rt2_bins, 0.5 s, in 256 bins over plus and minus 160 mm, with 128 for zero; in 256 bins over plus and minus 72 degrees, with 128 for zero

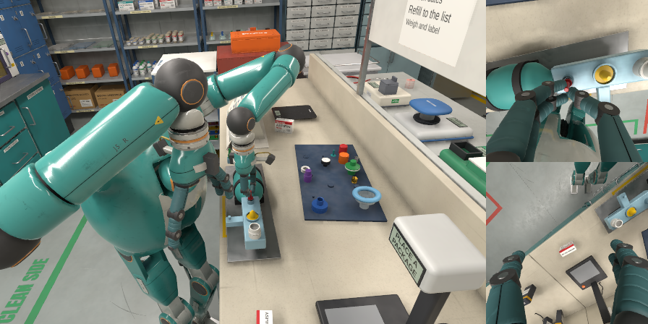R 384 -214 325, 0 0 -100, 0 100 0, 126, tips 0 -75 146, 12 74 147, -12 74 147. L 296 91 131, 1 7 -100, 34 -94 -6, 0, tips 0 8 145, 12 -9 147, -12 -5 145. Base. Camera 671 -517 694, -45 71 -54, 86 51 -5

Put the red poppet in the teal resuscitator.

0 128 128 128 128 128 128 0 128 128 128 128 128 128 128 128 128 128 128 117 128 128 128 255 128 128 128 128 128 128 128 128 128 128 128 128
